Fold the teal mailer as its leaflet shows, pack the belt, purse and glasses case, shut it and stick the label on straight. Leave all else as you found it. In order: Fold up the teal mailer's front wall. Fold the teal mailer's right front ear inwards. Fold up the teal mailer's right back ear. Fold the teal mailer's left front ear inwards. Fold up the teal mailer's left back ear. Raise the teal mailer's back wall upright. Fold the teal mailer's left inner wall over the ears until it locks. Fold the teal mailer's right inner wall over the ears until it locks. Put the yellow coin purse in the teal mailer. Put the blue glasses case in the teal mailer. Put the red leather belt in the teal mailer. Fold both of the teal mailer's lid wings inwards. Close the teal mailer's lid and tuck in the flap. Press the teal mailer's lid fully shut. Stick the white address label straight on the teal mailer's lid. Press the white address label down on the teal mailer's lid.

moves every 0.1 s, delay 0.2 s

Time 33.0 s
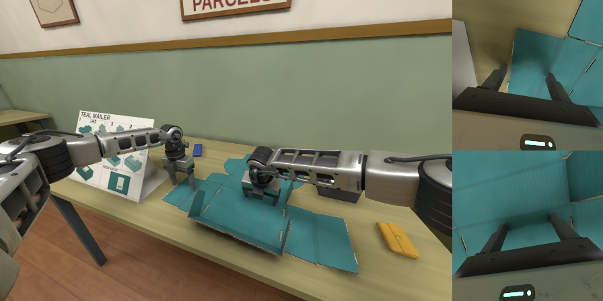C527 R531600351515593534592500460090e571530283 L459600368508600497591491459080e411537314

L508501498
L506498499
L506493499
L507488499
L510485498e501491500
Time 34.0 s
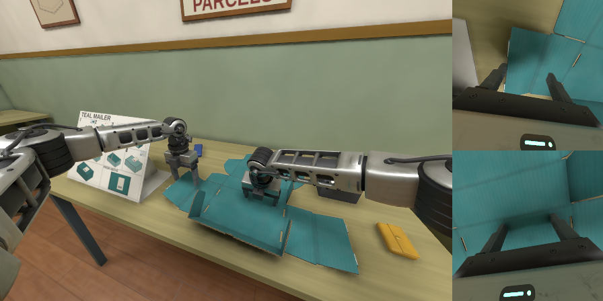C527 R531600351515593534592500460090e571530283 L464590366506600498591493460082e412532314

L506493500
L498495507
L515496515499497498500
L539500521499494499500
L545509528499493500500
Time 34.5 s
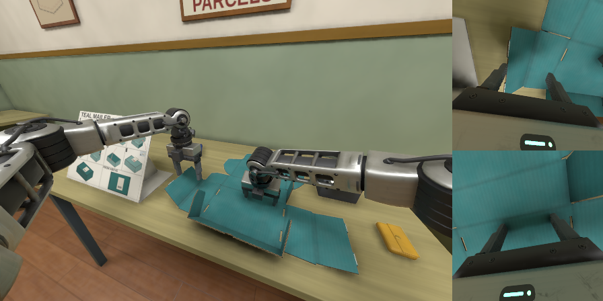C527 R531600351515593534592500460090e571530283 L467584366507600497591492460080e416531316

L539517534499492500500
L528527535499493500500
L519533534499494500500
L510531524500495500500
L504523510
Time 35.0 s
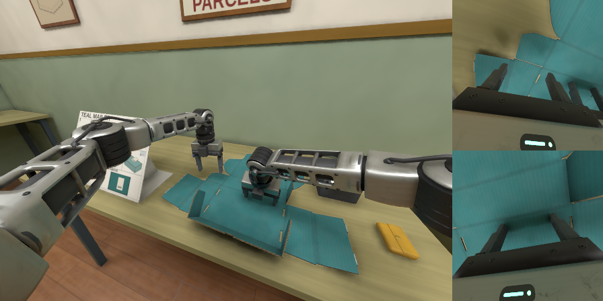C527 R531600351515593534592500460090e571530283 L486590379508600496595491472080e439534324

L501516503
L503513501
L505510500
L506505500
L506502500
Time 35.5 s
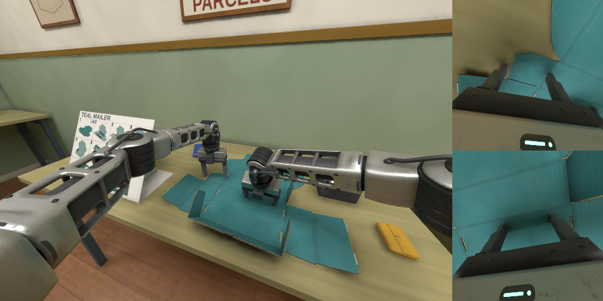C527 R531600351515593534592500460090e571530283 L490601384508600497597491476080e449540325

L505500500
L505494500
L505489500
L507485499
L510482498
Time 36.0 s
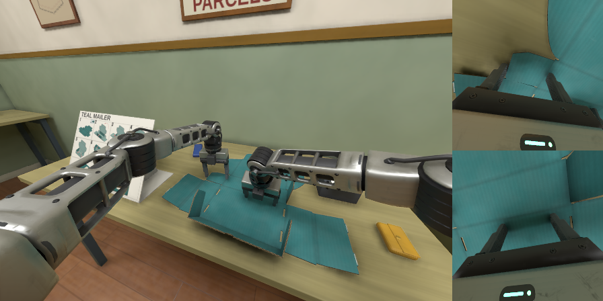C527 R531600351515593533592500460090e571530282 L491599384507600497597492476081e449538325

L513481496
L516483495
L508490499
L495500505
L487513509
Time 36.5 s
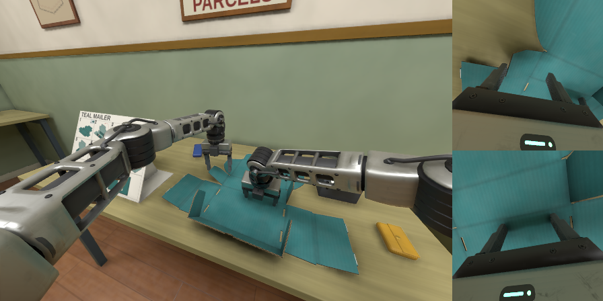C527 R531600351515593534592500460090e571530283 L495588382507600498597493476081e450533325

L485525508
L491529505
L498526504
L503517502
L505509500
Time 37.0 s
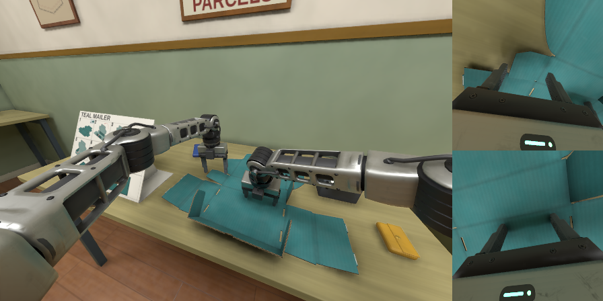C527 R531600351515593534592500460090e571530282 L490596384508600497597491476080e448537325

L506499499
L505491500499500500490
L505486500
L506484499500500500480
L507484498499500497500
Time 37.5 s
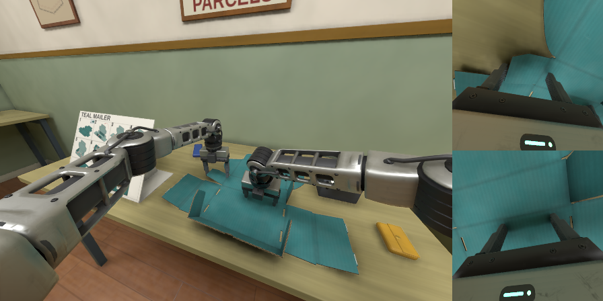C527 R531600351515593533592500460090e571530283 L491596384508600497597491476070e450537325

L510486496496501493487
L510487496495500491500
L513490495495500491493
L514493494495500491500
L516498494496500491500
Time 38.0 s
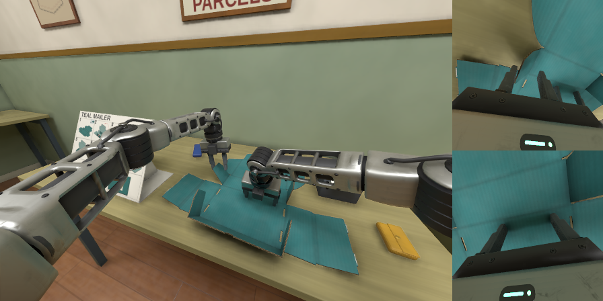C527 R531600351515593533592500460090e571530283 L496587381518598492595481476036e448534325

L519502493495500489500
L523504492494500487492
L523509492493500487500
L522515492494500488482
L518521494496500493500e502511499
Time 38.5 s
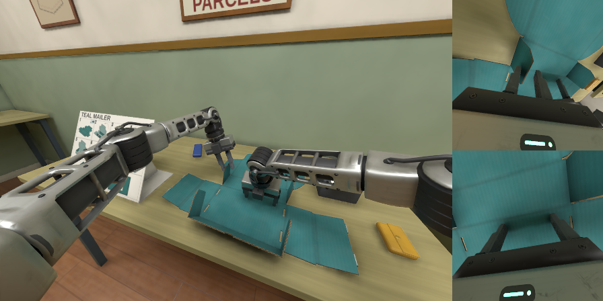C527 R531600351515593533592500460090e571530283 L506585376537591484589460479028e447539325

L513527497498499497483
L506530500
L499529503
L499515510504500503500
L501502519510502507500
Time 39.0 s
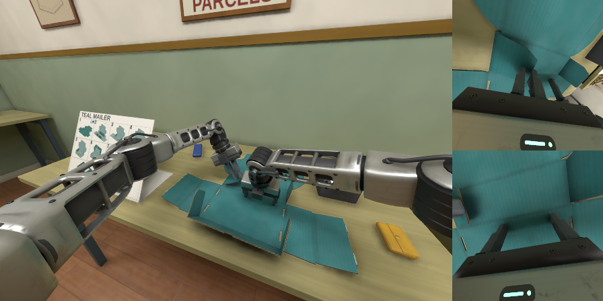C527 R531600351515593534592500460090e571530283 L513596373546586479585451481000e449545324

L502495525513502509500
L501494527513502510500
L500495527513502510500
L499496527513502510500
L496496525513503510500
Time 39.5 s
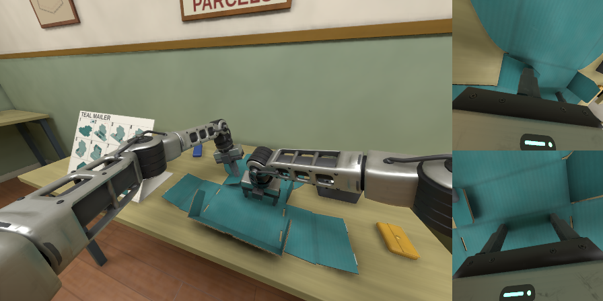C527 R531600351515593534592500460090e571530283 L513595383532594496590468469000e459539324

L493496522513503509500
L486498517513502509500
L480499512513502510500
L484501507509501507500
L494502503
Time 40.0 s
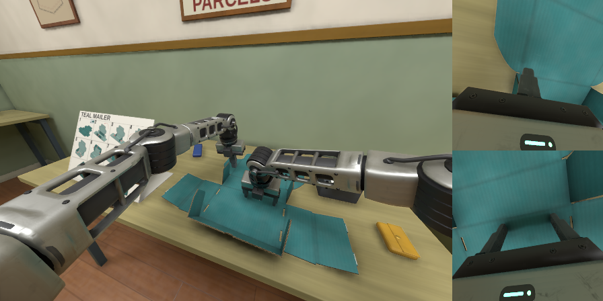C527 R531600351515593534592500460090e571530283 L508591393515597520592494460000e457535324

hold
hold
hold
hold
L500504502
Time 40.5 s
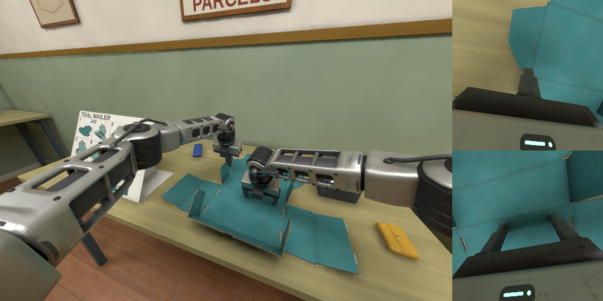C527 R531600351515593534592500460090e571530283 L505591394511596526591500459000e454534324

L500505502
hold
hold
L495496493
L490489484
L489484482
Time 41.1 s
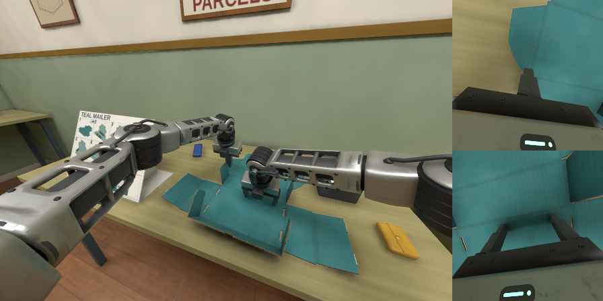C527 R531600351515593534592500460090e570530282 L505591394511596525591500459000e451533324

L491484482499501500500
L490484480
L488487475
L486496471e472490493
L484504468
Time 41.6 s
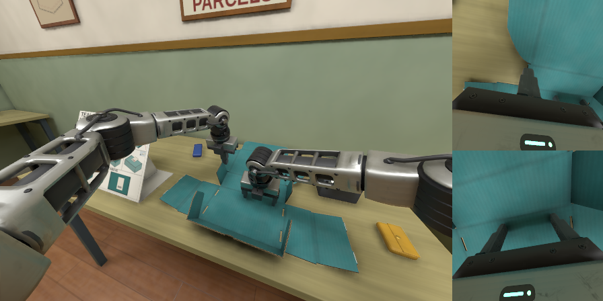C527 R530600351514593534593500463090e571530283 L500581384512595527591500459000e438528323

L484511467
L485518468
L486525473
R503523499 L489528480
R502513498 L494523491
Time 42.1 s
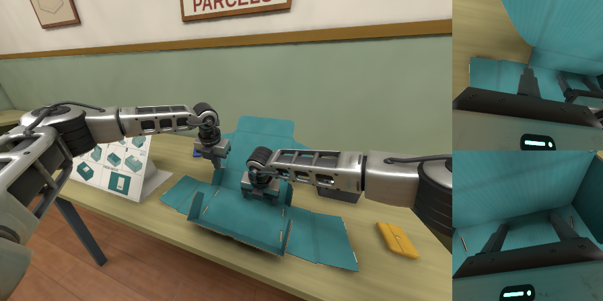C527 R530600351514593534593500463090e571530283 L492578367513595527591500459000e422524319

R501500495498501501491 L499515500
R498482484
R496464475502500500481
R495456470504500499500
R495458469503500498490
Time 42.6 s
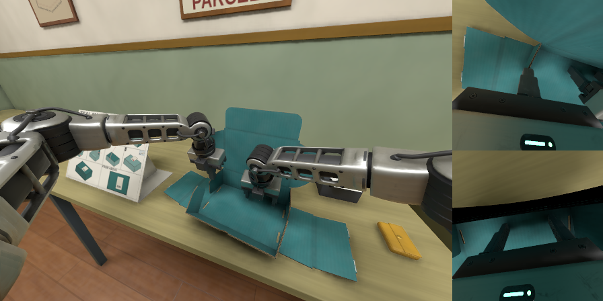C527 R530597347514594532592500460081e573527281 L489584360512596526591500459000e417526315

R497460469503500498500
R500464468503501499500
R510475464502501499500
R520488462502500498500
R524501464503500498500
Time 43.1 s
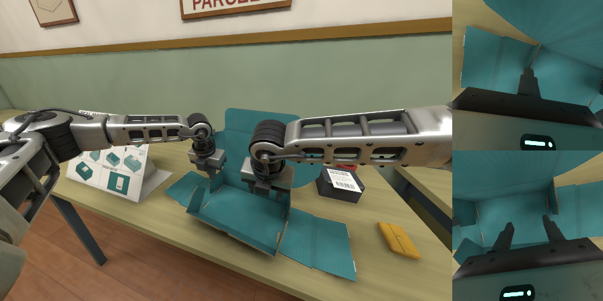C527 R529573328517590539591501460060e583508271 L489584361512596526591499459000e417526316

R523512470503501499500e523496483
R516529484
R509543498
R504551505
R504549509499500499490
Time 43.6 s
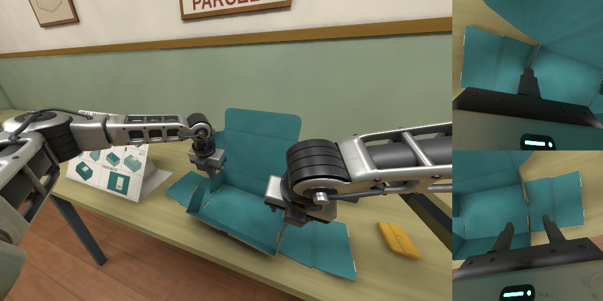C527 R539577314519588543591501459060e593507265 L489584361512596526591500459000e417526316

R507531516
R511512524500500500490
R512507526
R511509525500500500484
R508511523
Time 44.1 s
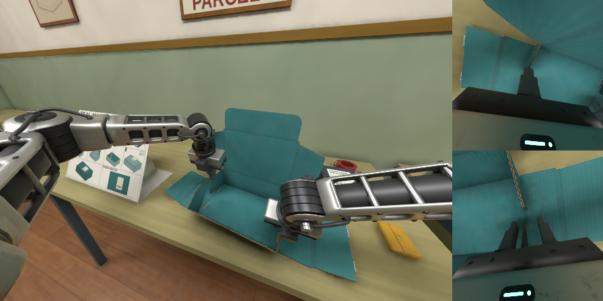C527 R543596322519589543591500459041e593519270 L489584361512596526591500459000e417526316

R506512521
R503513513
R500512505
R500512501
R501512500
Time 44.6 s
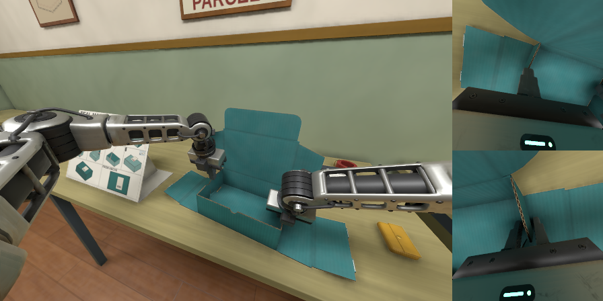C527 R547600332519589543591500459025e591522272 L489584361512596526591500459000e417526316

R501512500500500499475
hold
hold
hold
hold
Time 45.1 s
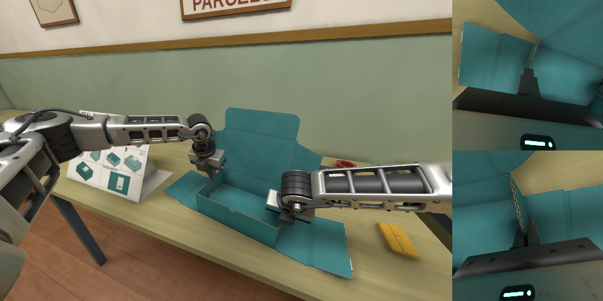C527 R546600332518589543591500459003e591522273 L489584361512596526591500459000e417526316

hold
L500491502
L497480503498500501532
L481484511493500501500
L463497519488501502540
L455504522485501502531
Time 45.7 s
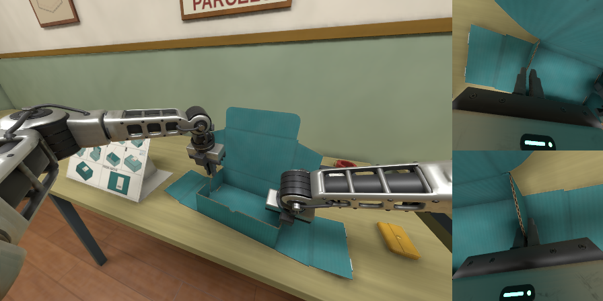C527 R546599333519589543591500459003e591522273 L485578362511597521591499459032e416525316

L456506521485501502532e501502501
L462514519488501502500
L470523516491501502500
R502513499500500500500 L479536513495501501500
L488544510
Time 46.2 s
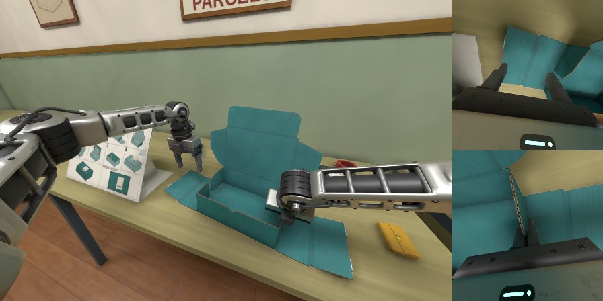C527 R546599332519588543591500459003e591522272 L463584373508600497590491458080e417528316

L497537504
L503524500
L504512500
hold
hold
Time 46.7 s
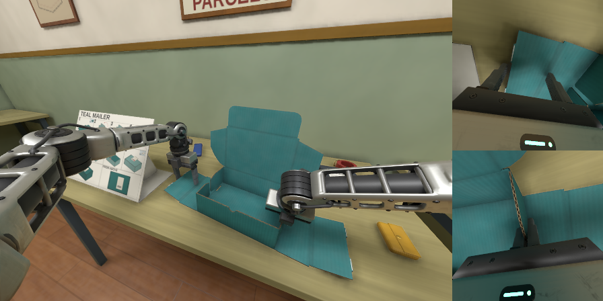C527 R546599332519588543591501459003e591522272 L461600374508600496590491458080e418535317

hold
hold
L500500501
L500499500
L500499500
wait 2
